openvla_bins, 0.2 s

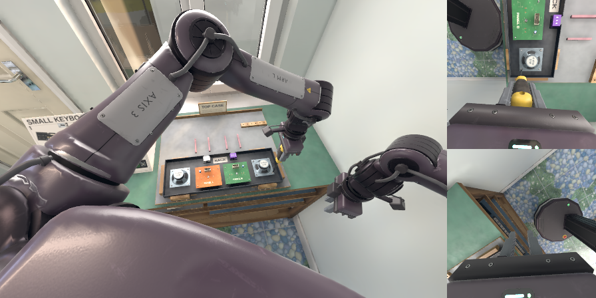R 343 181 549, 0 57 82, -37 76 -53, 25. L 220 19 640, 0 57 82, -4 -82 57, 31. Base. Head 22 55. Camera 731, 0 -57 -82

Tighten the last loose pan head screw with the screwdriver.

128 128 128 128 128 128 58 128 127 129 128 175 196 1 128 128 128 128 128
